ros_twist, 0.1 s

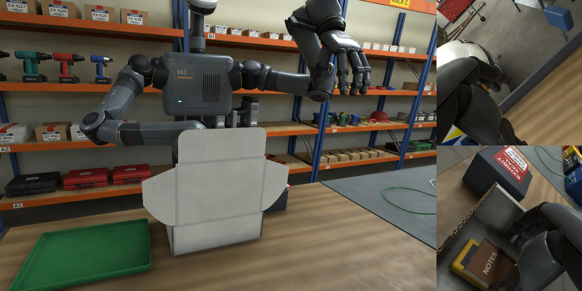R 489 31 65, 7 1 -100, -12 99 0, 63, tips 17 7 123, 27 86 125, 6 86 124, -16 87 121. L 574 258 418, 0 0 -100, -100 0 0, 96, tips 17 13 122, 29 -106 123, 6 -107 125, -18 -107 121. Base. Camera 1087 -128 439, -93 21 -29, 21 98 4

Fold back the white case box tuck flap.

right_twist: {linear: {x: -0.001, y: -0.002, z: 0.184}, angular: {x: 0.00, y: 0.00, z: 0.00}}
right_gripper: {position: 0.055}
right_thumb: {thumb_x: 0.000, thumb_y: 0.021, thumb_z: 0.000}
right_index: {index_x: 0.000, index_y: -0.030, index_z: 0.000}
right_middle: {middle_x: 0.000, middle_y: -0.020, middle_z: 0.000}
right_ring: {ring_x: 0.000, ring_y: -0.020, ring_z: 0.000}
left_twist: {linear: {x: 0.000, y: 0.000, z: 0.000}, angular: {x: 0.00, y: 0.00, z: 0.00}}
left_gripper: {position: 0.096}
left_thumb: {thumb_x: 0.000, thumb_y: 0.000, thumb_z: 0.000}
left_index: {index_x: 0.000, index_y: 0.000, index_z: 0.000}
left_middle: {middle_x: 0.000, middle_y: 0.000, middle_z: 0.000}
left_ring: {ring_x: 0.000, ring_y: 0.000, ring_z: 0.000}
cmd_vel: {linear: {x: 0.000, y: 0.000}, angular: {z: 0.00}}
